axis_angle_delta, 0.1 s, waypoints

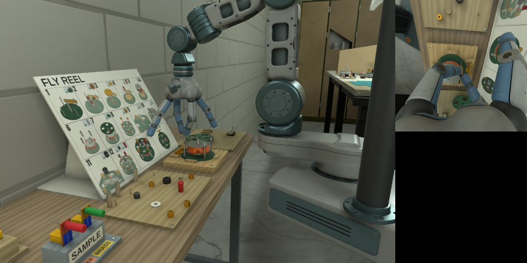R 461 196 103, 0 0 -100, 99 -17 0, 6, tips 0 -13 158, 108 0 150, 0 12 158, -107 0 150. Base. Camera -233 713 317, 75 -62 -25, -64 -77 -1

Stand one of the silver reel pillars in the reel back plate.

position: 0.0 0.0 -0.2; rotation: 0.46 -0.85 -0.27 0.1; gripper: 0.0; thumb: 0.0 0.4 -0.2; index: 0.0 0.0 0.0; middle: 0.0 -0.7 -0.3; ring: 0.0 0.0 0.0
base: 0.0 0.0 0.0
